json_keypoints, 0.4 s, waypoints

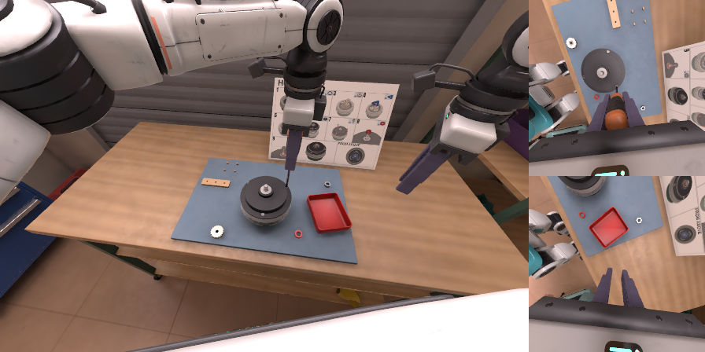R 342 -353 209, 0 0 -100, 69 -72 -1, 22. L 451 -122 206, 0 0 -100, 94 -35 0, 29. Base. Head -8 49. Camera 147 -11 509, 65 -9 -75, -14 -99 0
{"right": {"points": [342.4, -353.5, 329.1, 327.3, -338.0, 209.2, 356.4, -368.2, 209.0]}, "left": {"points": [451.0, -121.8, 326.1, 474.1, -130.6, 206.2, 428.7, -113.5, 206.1]}, "base": [0.0, 0.0, 0.000], "head": [-0.143, 0.855]}

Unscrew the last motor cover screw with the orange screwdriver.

{"right": {"points": [342.2, -353.5, 329.3, 327.2, -337.9, 209.4, 356.3, -368.2, 209.2]}, "left": {"points": [449.9, -122.4, 329.3, 455.7, -130.3, 209.3, 445.1, -113.3, 209.4]}, "base": [-0.1, 0.0, 0.000]}
